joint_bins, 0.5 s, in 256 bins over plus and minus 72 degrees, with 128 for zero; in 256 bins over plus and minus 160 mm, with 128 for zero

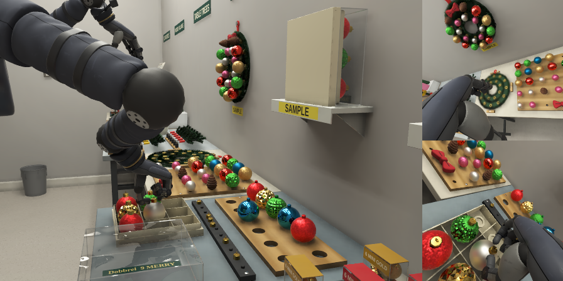R joints 48 57 -96 127 4 -71 94, 405 -204 47, 4 -1 -100, 100 -6 4, 10, tips 18 28 106, 18 65 108, 7 43 72, -10 41 63, -22 40 57. L joints 92 42 -64 106 66 -97 57, 559 170 427, 0 0 -100, -100 0 0, 96, tips 15 12 123, 21 -106 124, 4 -106 125, -13 -107 122, -28 -104 102. Torso joints 763. Base. Camera -111 -965 377, 68 72 -18, 73 -69 0

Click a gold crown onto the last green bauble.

129 129 129 130 130 127 127 27 128 128 128 128 128 128 128 129 129 128 128 129 129 127 130 128 128 128 128 128 128 128 255 128 128 128 128 128 128 128 128 128 128 128 128 128 128 128 128 128 128 128
